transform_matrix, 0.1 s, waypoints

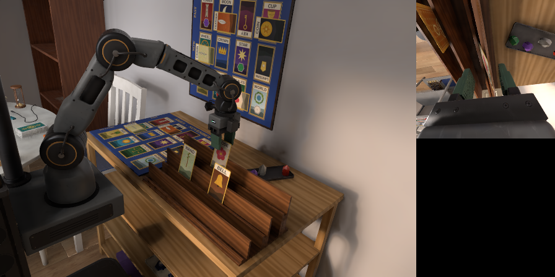R 490 -216 191, 0 0 -100, 100 0 0, 49. Base. Camera -162 -832 635, 62 65 -44, 75 -66 6
matrix: 0.004 1.000 0.000 0.490 1.000 -0.004 0.001 -0.216 0.001 0.000 -1.000 0.191; gripper: 0.049
base: 0.000 0.000 0.000

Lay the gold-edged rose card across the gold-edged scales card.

matrix: 0.004 1.000 0.001 0.481 1.000 -0.004 0.001 -0.215 0.001 0.001 -1.000 0.178; gripper: 0.000
base: 0.000 0.000 -0.001
